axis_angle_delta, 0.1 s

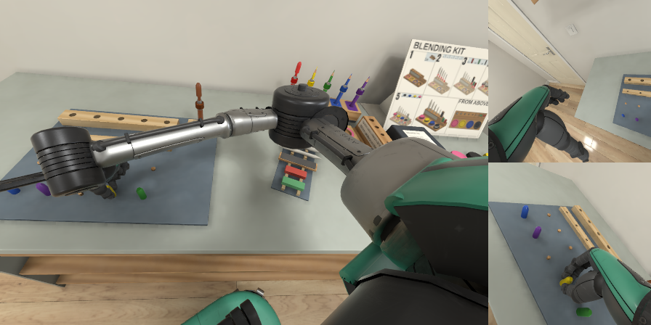R 481 49 832, 0 3 -100, 100 -2 0, 5, tips 15 36 124, 24 56 126, 6 56 125, -9 40 62, -21 39 56. L 485 288 1289, 0 0 -100, -95 -30 0, 96, tips 15 12 123, 21 -106 124, 4 -106 125, -13 -107 122, -28 -104 102. Base. Head -32 39. Camera 164 -46 1213, 50 -42 -76, -52 -84 12

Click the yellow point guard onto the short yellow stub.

right position: 0.0 0.0 0.0; gripper: 0.0; thumb: 0.1 1.0 -0.3; index: -0.1 -0.6 -0.2; middle: 0.0 -0.4 -0.2; ring: 0.0 0.0 -0.3; little: 0.0 0.0 -0.2
left position: 0.0 0.0 0.0
base: 0.0 0.0 0.0
head: 0.0 -0.1
